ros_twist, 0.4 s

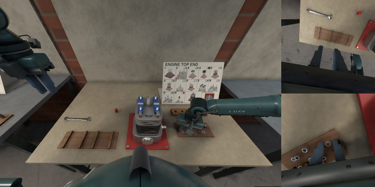R 373 -242 20, 1 -1 -100, 27 96 0, 26. L 374 332 316, -1 0 -100, 0 -100 0, 29. Base. Head 0 41. Camera 113 0 527, 75 0 -66, 0 -100 0

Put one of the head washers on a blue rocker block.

right_twist: {linear: {x: -0.002, y: 0.001, z: -0.010}, angular: {x: 0.00, y: 0.02, z: 0.00}}
right_gripper: {position: 0.000}
left_twist: {linear: {x: 0.000, y: 0.000, z: 0.000}, angular: {x: 0.00, y: 0.00, z: 0.00}}
left_gripper: {position: 0.029}
cmd_vel: {linear: {x: 0.000, y: 0.000}, angular: {z: 0.000}}
head: {pan: 0.00, tilt: 0.00}
